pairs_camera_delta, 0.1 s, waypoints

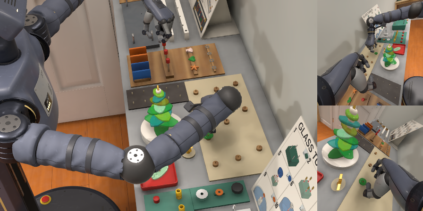R 152 56 1539, 0 72 69, -19 -68 71, 23, tips 17 20 107, 16 74 108, 6 44 74, -10 40 66, -22 40 59. L -11 -205 1588, -13 87 47, -78 -38 49, 15, tips 17 -26 106, 17 -68 108, 6 -44 74, -10 -41 66, -21 -39 59. Camera 2012, -8 -72 -69

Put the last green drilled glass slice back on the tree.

R: position x=+6 y=+26 z=+23 rotation rx=-0.4 ry=-1.8 rz=-2.6 grip=+1 thumb thumb_x=+1 thumb_y=+0 thumb_z=+1 index index_x=+0 index_y=+0 index_z=+0 middle middle_x=+0 middle_y=+0 middle_z=+0 ring ring_x=+0 ring_y=+0 ring_z=+0 little little_x=+0 little_y=-1 little_z=-1 | L: position x=+0 y=+1 z=+0 grip=+1 thumb thumb_x=+0 thumb_y=+1 thumb_z=+1 index index_x=+0 index_y=+0 index_z=+0 middle middle_x=+0 middle_y=+0 middle_z=+0 ring ring_x=+0 ring_y=+0 ring_z=+1 little little_x=+0 little_y=+0 little_z=+1
